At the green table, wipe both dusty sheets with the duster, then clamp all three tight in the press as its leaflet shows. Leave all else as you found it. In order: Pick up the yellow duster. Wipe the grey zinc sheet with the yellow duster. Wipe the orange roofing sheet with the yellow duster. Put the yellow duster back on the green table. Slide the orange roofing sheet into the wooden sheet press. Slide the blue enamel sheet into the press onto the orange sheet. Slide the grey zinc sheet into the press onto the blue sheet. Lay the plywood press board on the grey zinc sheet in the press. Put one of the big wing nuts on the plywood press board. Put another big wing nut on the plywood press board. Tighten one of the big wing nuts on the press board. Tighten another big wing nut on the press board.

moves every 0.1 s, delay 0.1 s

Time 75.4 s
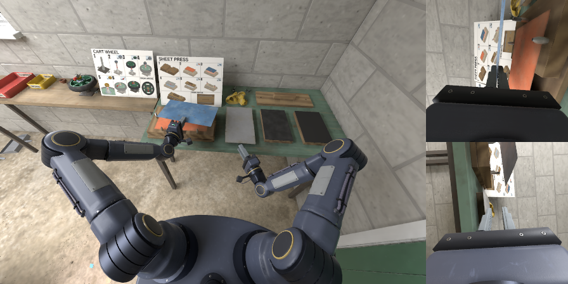C553 R538666365464493593500400492022e607608314 L465646398523508597499600491003e397594311

R503511505497519501500 L485499505499490500500
R504509506497520501500 L494499501
R505507507497520501500
R506506507497518500500
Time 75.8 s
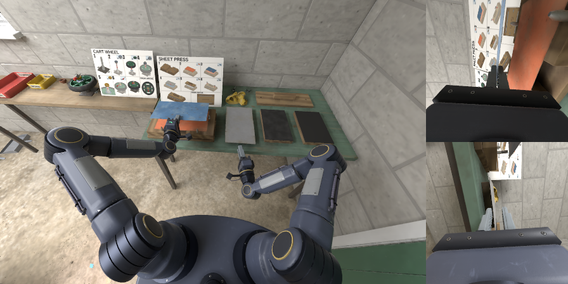C553 R539671368490497599500400497022e602620317 L458647400507511599500599489003e399593312

R504503504498511500500
hold
R500499499
hold
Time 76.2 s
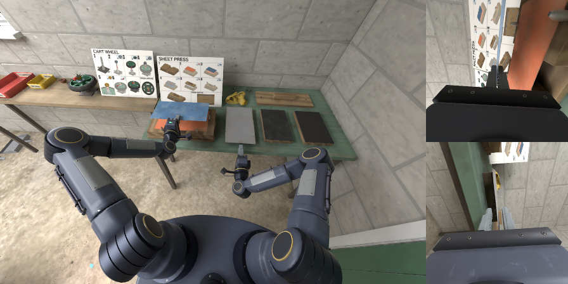C553 R541673370508500600500400500022e599626319 L458647400507511599500599489003e399593312

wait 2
R501499499 L501498499
hold
R501499499
L501498499
hold
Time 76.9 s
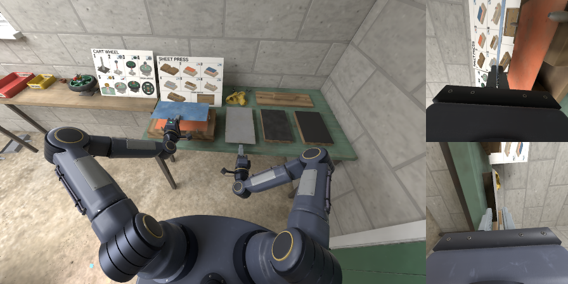C553 R541673370507500600500400500022e599626319 L458646401507511599500599489003e399593313

hold
R501499510 L500510499
R502500521 L500522499
R503500528 L499530499501500500500
R503500528 L499529499
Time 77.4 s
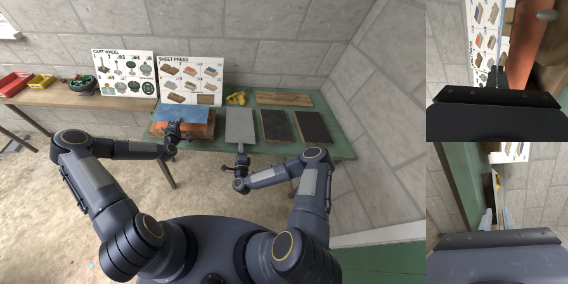C553 R541673375507500600500400500022e599625319 L458652401508511599500599489003e399597314

R503499523 L500522498
R502498516500500501478 L500514499
R501499508 L500506499
L500501499
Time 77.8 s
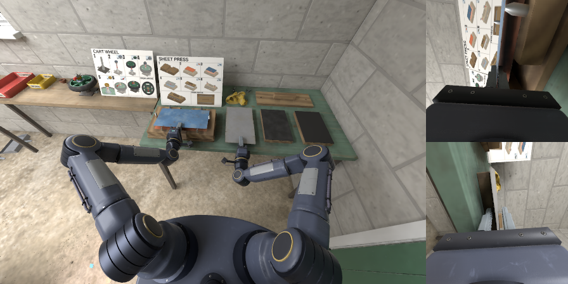C553 R542673384508500600501400500021e598623319 L458661400508511599500599489003e399605316

hold
hold
hold
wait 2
R500483499 L500499498501500500510
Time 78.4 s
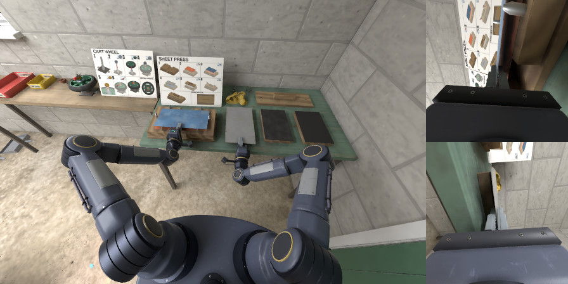C553 R542673385507500600500400500003e598623320 L458661400508511599500599489003e399606316

R500468499500499500500
R498460500501492500500 L500498498
R497463499502485500500
R496464497502482500500
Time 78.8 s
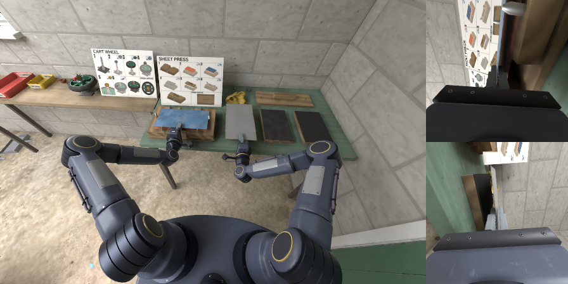C553 R542663385503502600501400502003e601614318 L458662400508510599500599490005e399606316

R494466495502482500500 L500499496
R492470492502482500500 L499499488
R491476489501482500500 L499499479
R490483487501482500500 L499499472
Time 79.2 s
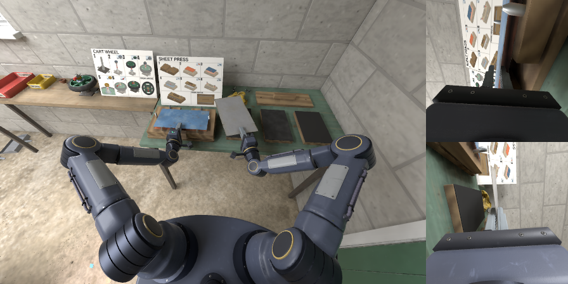C553 R539650383476501597500400501003e609597310 L458661398507510599500600490013e398606315

R490488486501482500500 L499499469500501500513
R490495486501482501500 L504497467501507500500
R490497487501482501500 L512493466502513500500
R491498487501483500500e508500491 L519488467503516499500
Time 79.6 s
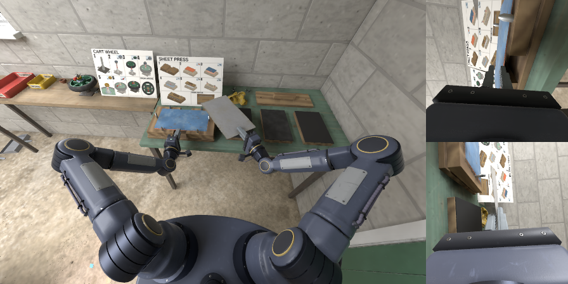C553 R535645378450501587500400501003e615590303 L458661386511510599499600491015e394605311

R492499487501483500500e506500493 L525485468503517499500
R491500487501482501500e505501495 L529482470503517499500
R493500488501483501500 L532481472503517499500
R495499492501489500500 L533480475503518499500
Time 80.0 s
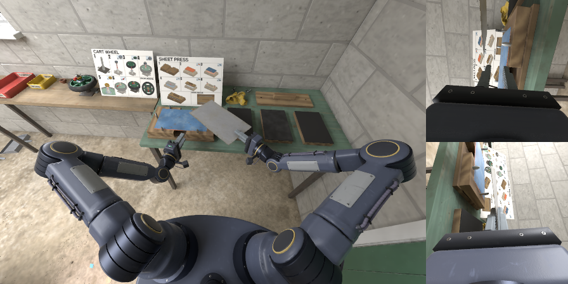C553 R531645373429501571500400501003e618590299 L467655373534506594499600495026e390600306

L533480476503518499500
R499498499501500501500 L530482479503517499500
R500498499 L525485483503516499500
L516491490502511500500
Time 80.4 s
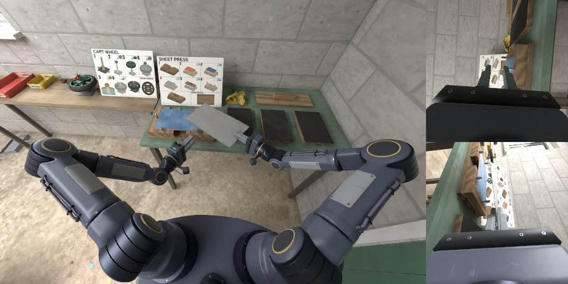C553 R530645371423501564499400501003e618589299 L481648364556501583499600499026e390595304

R500498499501500501500 L505496496
hold
hold
R500499499501500501500
